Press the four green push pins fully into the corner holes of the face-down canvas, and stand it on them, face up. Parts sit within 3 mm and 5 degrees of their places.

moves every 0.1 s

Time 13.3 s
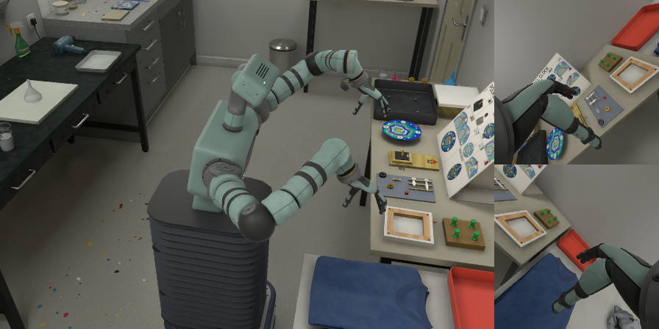C535 R583723517500600500598500479080t513490603i518589604m503590605e506698474 L607706621500600500402500521081t513510603i518411604m503410605e568691693

R499499501 L499499501
hold
R499499500e501498500 L499499500e500500500
R499499500e500495500 L499500500e500498500
Re499493500 Le499496501
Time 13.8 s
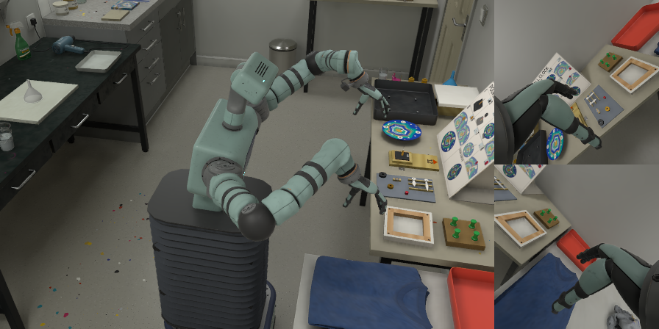C535 R583723517500600500598500479080t513490603i518589604m503590605e505697474 L607707621500600500402500521081t513510603i518411604m503410605e567691693

R498500501e499491501 Le498494501
Re499490501 Le498494501
Re499489501 Le498493501
Re499489501 Le498493502
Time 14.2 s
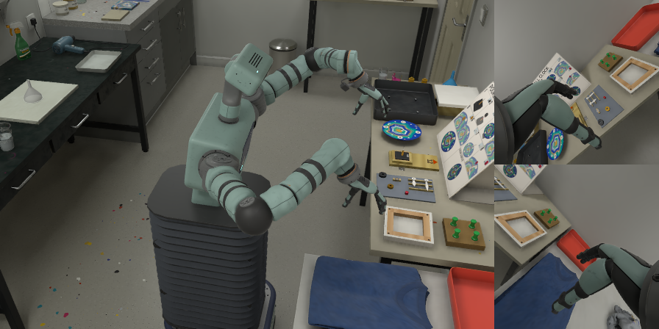C535 R583723518500600500598500479080t513490603i518589604m503590605e504692474 L607707621500600500402500521081t513510603i518411604m503410605e566687694

Re499489501 Le498492502
Re499487501 Le497491502
Re499486501 Le497490502
Re499487502 Le498490502
